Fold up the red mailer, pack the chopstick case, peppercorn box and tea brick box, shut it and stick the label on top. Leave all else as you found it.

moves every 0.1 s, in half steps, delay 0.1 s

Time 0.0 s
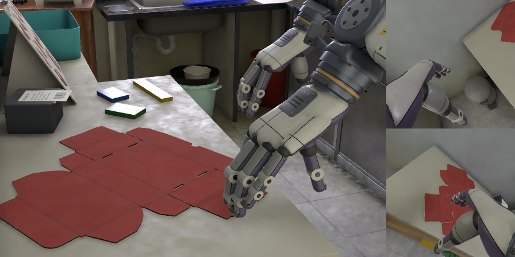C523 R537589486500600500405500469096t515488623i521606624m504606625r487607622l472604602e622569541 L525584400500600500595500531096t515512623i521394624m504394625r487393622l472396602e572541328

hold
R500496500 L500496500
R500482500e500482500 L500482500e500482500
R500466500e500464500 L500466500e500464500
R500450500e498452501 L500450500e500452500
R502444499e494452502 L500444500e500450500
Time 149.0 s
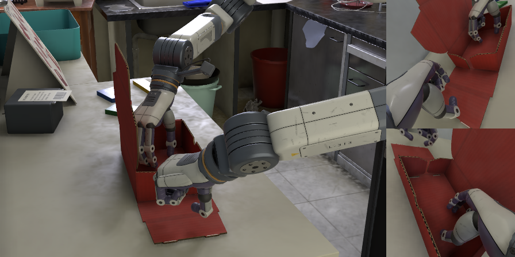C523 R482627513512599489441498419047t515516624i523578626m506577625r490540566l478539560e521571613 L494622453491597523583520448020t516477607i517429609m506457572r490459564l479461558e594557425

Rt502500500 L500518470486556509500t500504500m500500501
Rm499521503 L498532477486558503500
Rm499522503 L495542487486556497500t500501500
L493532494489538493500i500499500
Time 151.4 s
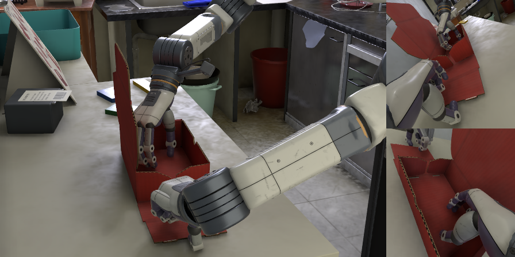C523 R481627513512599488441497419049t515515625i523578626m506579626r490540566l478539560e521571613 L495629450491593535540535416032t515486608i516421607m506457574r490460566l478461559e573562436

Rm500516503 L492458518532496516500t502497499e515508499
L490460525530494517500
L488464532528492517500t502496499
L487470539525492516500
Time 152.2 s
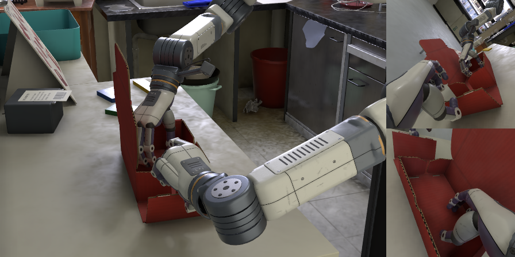C523 R481627513512599488441497419049t515515624i523578626m506579625r490540566l478539560e521571613 L492613459469571563534570438026t517480606i516421607m506457574r490460566l478461559e580567438

Rt502500500 L487480533498498501500t499505501
L483456540496498500500t499503500
Rm500515503 L483454551493500498500t499502500
L481462565491502499500t499501500e513494489
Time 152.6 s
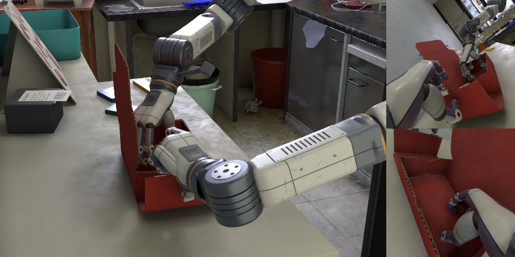C523 R481627513512599488441497419049t515515624i523578626m506579625r490540566l478539560e521571613 L490611464466571561534570437031t517484607i516421607m506457574r490460566l478461559e585568438

Rm500514503 L480472573490506502500
Rt502501500 L475486588491508505500
L473498595494510507500
L487502541
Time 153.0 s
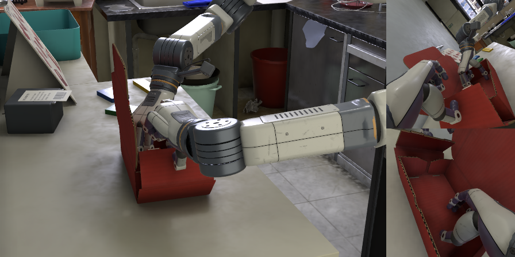C523 R481627513512599488441497419049t515515624i523578626m506579625r490540566l478539560e521571613 L487603480467576557531565431032t516486607i516421607m506457574r490460566l478461559e585568438

L505500462499504503500t500499499
L518502410496502501500e515476467
L521504401494504500500
Rm499513504 L518506404490506502500
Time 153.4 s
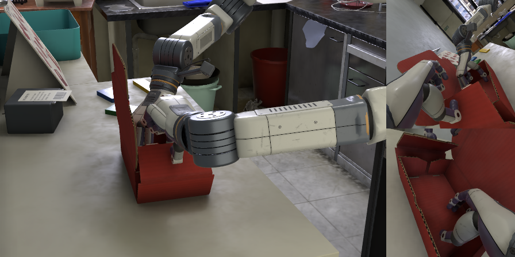C523 R481627513512599488441497419049t515515624i523578626m507579625r490540566l478539560e521571613 L488602479468576556527564428031t516484607i516421607m506457574r490460566l478461559e585567437

L517504408485508501500t500501500
L517504415485508501500
Rt501502501 L516502422485506501500
Rm499513503 L508504446
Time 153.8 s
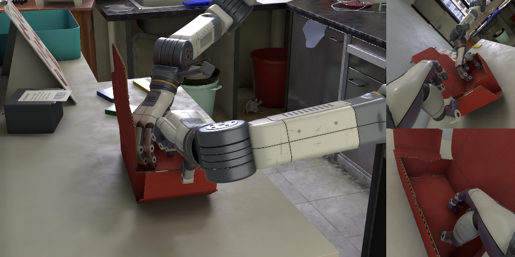C523 R481627513512599488441497419049t515515624i523578626m506579625r490540566l478539560e522571613 L493602461469581550523558421031t516484607i516421607m506457574r490460566l478461559e586562431

L500504477496502500500
L496506495
hold
Rt502502500
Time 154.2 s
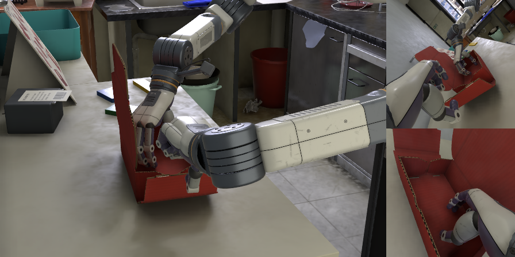C523 R481627513512599488441497419049t515515625i523578626m506579625r490540566l478539560e521571613 L495602454469583547521554419031t516485607i516421607m506457574r490460566l478461559e586560429

Lt500500501i500499502
Rm500512503 Lt501503507i500494509m500499509
Lt504512514i502484516m499490530
Lt499521515i504476514m499462547
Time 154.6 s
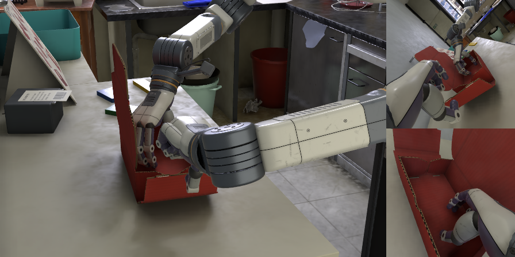C523 R481627513512599488441497419049t515515625i523578626m506579625r490540566l478539560e521571613 L495602454469583547521554419033t516485609i516419611m506457576r490460566l478461559e586560429

Lt498522509i507481507m500447541
Lt498516503i506491501m501449521
Lt499507500i504498500m501469504
Lt500503499m501486499
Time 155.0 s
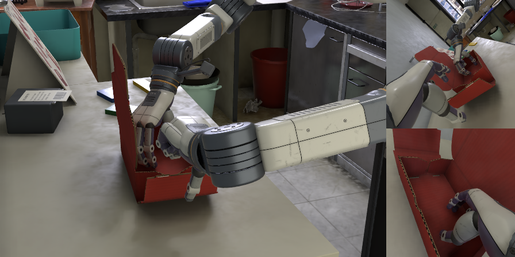C523 R481627513512599488441497419049t515515625i523578626m506579625r490540566l478539560e521571613 L495602454469583547521554419093t515509624i522395624m505408626r490460566l478461559e586560429

Rt502503500
L496504495t500487501i500510501m500510499
Rm500511503 L501506491t500485502i500512501
L503508486i500513500m500511499
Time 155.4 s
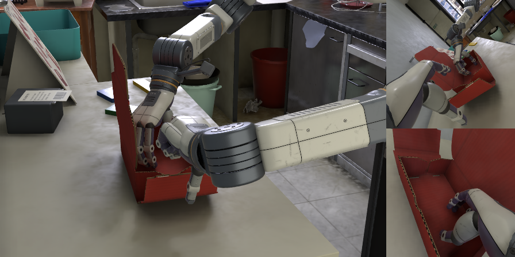C523 R481627513512599488441497419049t515515625i523578626m506579625r490540566l478539560e521571613 L495602454470583547521554419096t515510623i523397625m506396626r490460566l478461559e586560429

L505510485i500511500m500512500
L503510486500498500500t500496500i500512500m500512500
L503510486t500499498i500512500m500512500e508494493
L503508486t500499498i500504500m500505500
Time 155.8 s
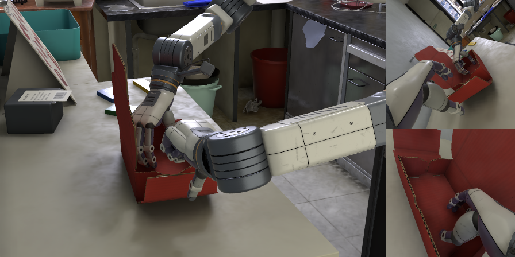C523 R481627513512599488441497419049t515515625i523578626m506579625r490540566l478539560e521571613 L497603452469583547521554419067t515495626i523414626m506413625r490460566l478461559e588559429

Rt501503499 L503508484500500500500t500492499i500504500m500505500
L505510483t500497500m500501500
L505510483t500486500i500509499m500507499r500500499l501500499
Rm500511503 L505510485500500500500t500495500i500501500m500502500r500500501l501500500
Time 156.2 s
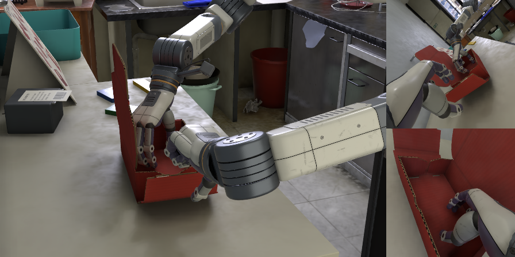C523 R481627513512599488441497419049t515515624i523578626m506579625r490540566l478539560e521571613 L498604449469583547521554419055t515490624i523421626m506420625r490460566l478461559e589559428

Rt501504500 L503508486t500495500
L503508486501498502500r500500501l500500501
L503510486
L505510485
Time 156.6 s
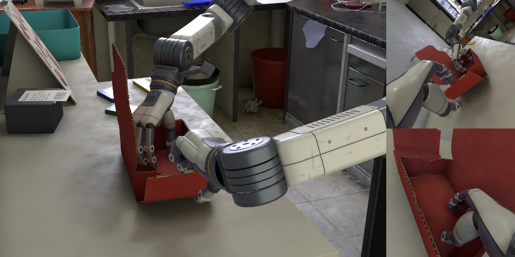C523 R481627513512599488441497419049t515515624i523578626m506579625r490540566l478539560e522571613 L500605447468582546521554419047t515484624i523422625m506422625r490460566l479461559e590558427

Rt501504501 L503508486
Rm500510504 L502508489
L499506492500500500500
hold
